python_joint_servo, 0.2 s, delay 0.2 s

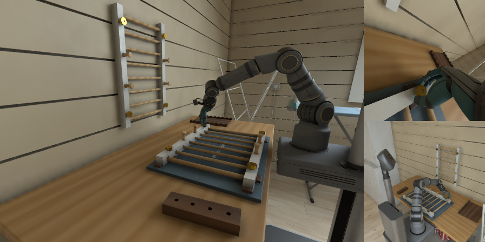R joints -42 32 -33 92 -18 51 83, 542 54 58, -3 7 -100, 53 -84 -7, 25, tips 12 20 104, 22 56 105, 6 59 105. Torso joints 493. Base. Camera 207 930 309, 46 -85 -24, -88 -47 0
arm.servo_j([-0.726, 0.556, -0.572, 1.604, -0.322, 0.891, 1.447])
arm.gripper.move(0.025)
arm.move_thumb(0.012, 0.020, 0.104)
arm.move_index(0.022, 0.056, 0.105)
arm.move_middle(0.006, 0.059, 0.105)
torso.move(0.493)
base.move(0.000, 0.000, 0.000)

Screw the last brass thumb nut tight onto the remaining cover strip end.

arm.gripper.move(0.031)
arm.move_thumb(0.012, 0.017, 0.104)
arm.move_index(0.021, 0.061, 0.105)
arm.move_middle(0.006, 0.062, 0.105)
